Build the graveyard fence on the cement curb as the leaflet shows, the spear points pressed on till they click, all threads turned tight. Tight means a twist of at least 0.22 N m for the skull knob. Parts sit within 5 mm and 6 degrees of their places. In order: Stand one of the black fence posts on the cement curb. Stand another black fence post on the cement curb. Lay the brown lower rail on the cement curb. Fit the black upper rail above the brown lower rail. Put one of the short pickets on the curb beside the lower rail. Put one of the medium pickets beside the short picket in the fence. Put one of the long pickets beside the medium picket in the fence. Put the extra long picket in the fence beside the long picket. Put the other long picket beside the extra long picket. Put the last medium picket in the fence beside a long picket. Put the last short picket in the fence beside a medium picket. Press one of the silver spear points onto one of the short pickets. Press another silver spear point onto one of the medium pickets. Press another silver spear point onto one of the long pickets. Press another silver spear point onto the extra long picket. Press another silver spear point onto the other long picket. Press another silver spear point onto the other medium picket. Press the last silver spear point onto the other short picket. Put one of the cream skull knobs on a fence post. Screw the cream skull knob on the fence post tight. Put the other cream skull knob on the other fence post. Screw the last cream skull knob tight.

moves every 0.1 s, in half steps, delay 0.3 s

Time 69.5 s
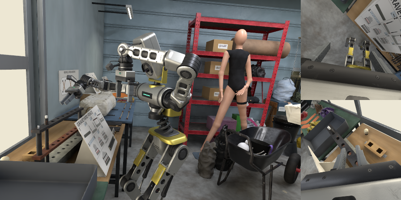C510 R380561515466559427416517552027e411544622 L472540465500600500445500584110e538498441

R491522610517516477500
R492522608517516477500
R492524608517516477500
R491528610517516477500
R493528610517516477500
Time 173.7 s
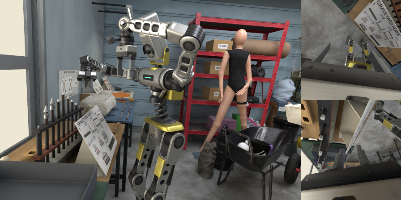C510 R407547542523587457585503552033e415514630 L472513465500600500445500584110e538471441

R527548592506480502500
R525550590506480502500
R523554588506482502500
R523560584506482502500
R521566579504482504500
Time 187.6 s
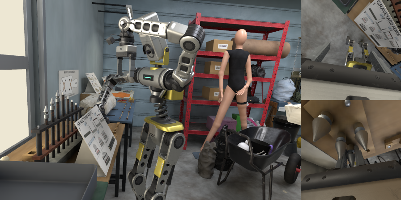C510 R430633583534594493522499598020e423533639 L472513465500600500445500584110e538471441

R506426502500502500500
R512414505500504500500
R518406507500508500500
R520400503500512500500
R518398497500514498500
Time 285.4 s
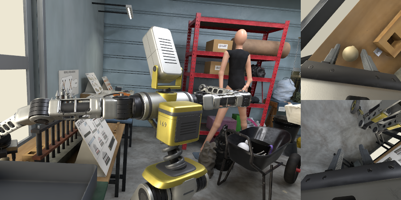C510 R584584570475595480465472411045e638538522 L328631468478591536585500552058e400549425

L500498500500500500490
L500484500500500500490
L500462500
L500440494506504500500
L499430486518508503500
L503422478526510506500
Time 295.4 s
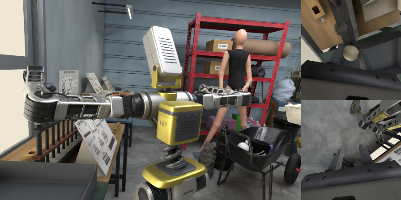C510 R584585570475595480465472411045e638537521 L381570451500600501585500447045e418537392

L500500500500394498500
L500500500500394500500
L500500500498394500500e498502502
L500500500498394498500
L500500500500394498500
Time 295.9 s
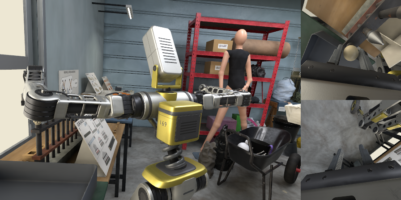C510 R584584570475595480465472411045e638537521 L381570451501600501585499553045e418535392

L500500500500392500500
L500500500500394500500
L500500502500394500500e500500500
L500500500500394498500
L500500500500394498500
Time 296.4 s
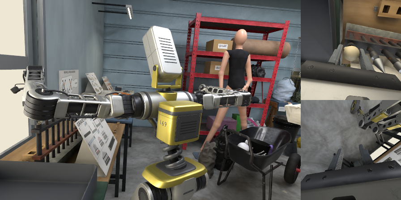C510 R584584570475595480465472411045e638537521 L381570450501600501499499600045e418535392

L500500500498392500500
L500500500498394500500
L500500500500402500484e500500500
L500500500500444500500
L500500500500496500500
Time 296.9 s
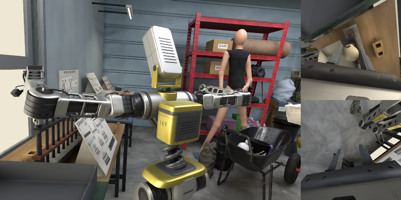C510 R584584570475595480465472411045e638537521 L381570451501600501415500552045e419534392

L500500500500550500500
L500500500502588500500
L500500500502602500500
L500500500500604502490
L500500500502606502500
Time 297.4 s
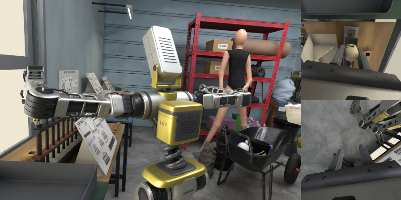C510 R584585570475595480465472411045e638537521 L381570451501600501404501526036e419534392

L500500500502606500500
L500500500502606500500e498512500
L500500500502606502500
L500500502502606500500
L500500502502604500500
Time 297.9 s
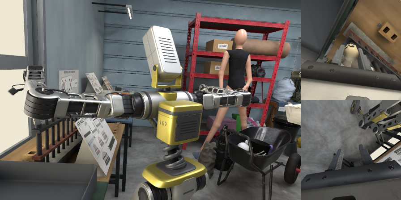C510 R584584570475595480465472411045e638537521 L381570450501600500469500595036e419534392

L500500502502606500500
L500500500502606500500
L500500500502606500500
L500500500502606500500
L500500502502604498500
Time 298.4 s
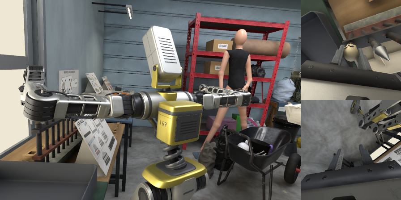C510 R584584570475595480465472411045e638537521 L381570450501600500564500577036e418536393

L500500502502604498500
L500500500502606498500
L502500500502606500500e500508498
L502500500502606500500
L500500500500606500500
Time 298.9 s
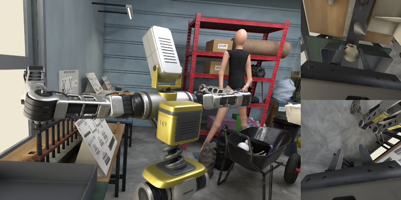C510 R584584570475595480465472411045e638537521 L380570451500600500599500488036e418536393

L500500500500606500500
L500500500500606500500
L500500500502604500500
L500500500502598500500
L500500500500568500500
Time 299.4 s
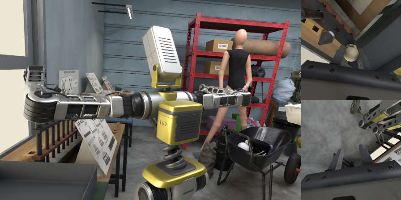C510 R584584570475595480465472411045e638537521 L381570451500600500543500410036e418537392

L500500500500532500500
L500500500500510500500
hold
hold
L500500500500454500510
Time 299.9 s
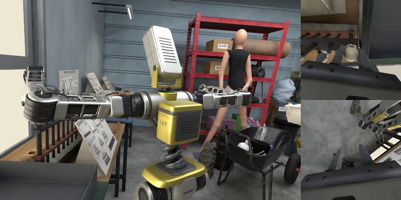C510 R584584570475595480465472411045e638537521 L381570451500600501473501404036e418537392

L500500500500410500509e498504502
L500500500500394500500
L500500500502392498500
L500500500500392498500
L500500500500392500500
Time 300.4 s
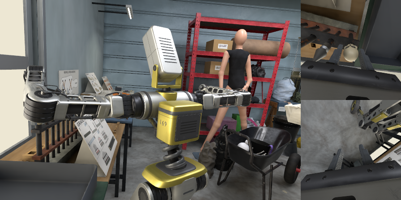C510 R584584570475595480465472411045e638537521 L381570451500600501506501400045e418537392

L500500500500392500500
L500500500500392500500
L500500500500392500500e498504502
L500500500500394498500
L500500500500394498500
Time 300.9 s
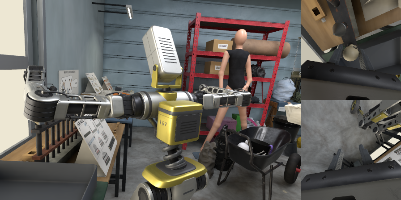C510 R584584570475595480465472411045e638537521 L381570451499600501588501453045e419536392

L500500500500392500500
L500500500500392500500
L500500500500392498500
L500500500500392498500
L500500500500392500500
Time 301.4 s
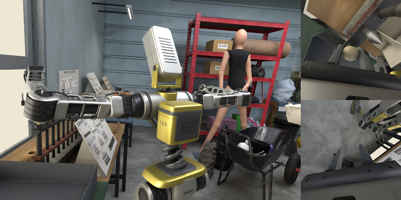C510 R584584570475595480465472411045e638537521 L381571451499600500586500551045e418536392

L500500500500392500500e500500500
L500500500500392500500
L500500500500394500500
L500500500500394500500
L500500500500392500500e498502502
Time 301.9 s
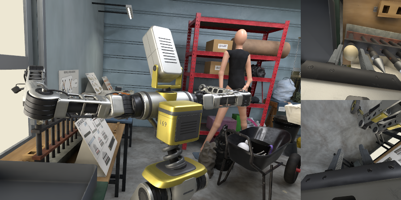C510 R584585570475595480465472411045e638537521 L381570451500600500501500600045e418535392

L500500500500392500500
L500500500502392500500
L500500500502400500484
L500500500500444500500
L500500500500496500500
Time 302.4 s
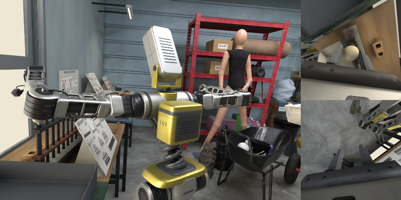C510 R584584570475595480465472411045e638537521 L381570451500600500415500553045e418535392

L500500500500550500500
L500500500500588500500
L500500500500604500490
L500500500500606500500
L500500500500606500500e498510500
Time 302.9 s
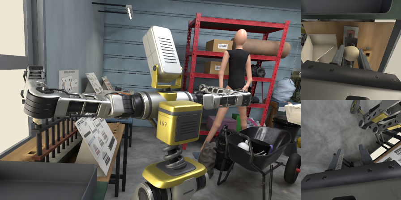C510 R584584570475595480465472411045e638537521 L381571451500600500402500518036e419534392

L500500500500608500500
L500500500500608500500
L500500500500606502500
L500500500500606502500
L500500500500606502500
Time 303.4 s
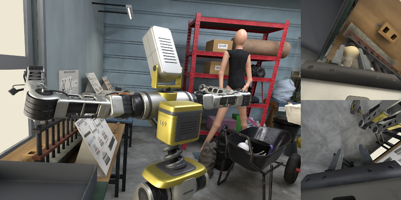C510 R584584570475595480465472411045e638537521 L381571451500600500470500596036e418535392

L498500500500606502500
L498500500500608502500
L500500500500608502500e500508498
L500500500500606502500
L498500500500606502500
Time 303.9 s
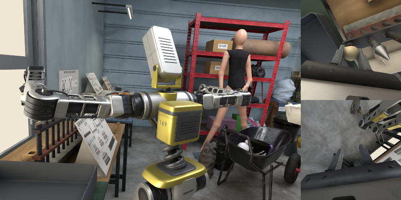C510 R584584570475595480465472411045e638537521 L381571451500600500565500576036e419535392

L498500500500606502500
L500500500500606502500
L500500500502608502500
L500500500502608502500
L500500500500606500500
